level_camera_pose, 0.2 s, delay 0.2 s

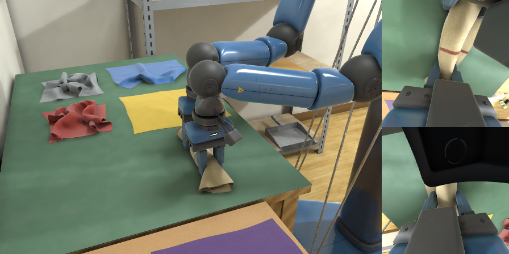R 8 496 777, -6 100 -2, -94 -7 -33, 47. L 38 495 657, 4 100 2, 94 -4 33, 28. Base. Camera 1312, -1 50 86, 100 2 0
R502624444494600498406493467047 L509624414504600502594496533028 B500500500

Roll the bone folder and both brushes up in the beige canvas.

R502624444494600498406493467052 L509624414504600502594496533022
